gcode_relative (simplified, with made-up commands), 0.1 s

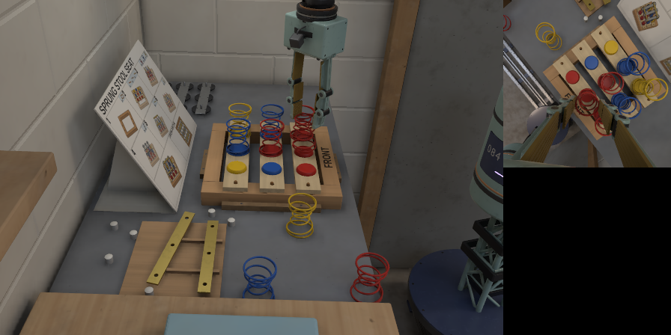R 686 -87 1016, 0 0 -100, 46 -89 0, 59. Base. Camera 1137 931 1575, -24 -80 -55, -96 28 2

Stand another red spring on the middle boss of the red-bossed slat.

G91 G1 X0.5 Y0.1 Z-0.8 A0.0 B0.0 C0.0 S55.5
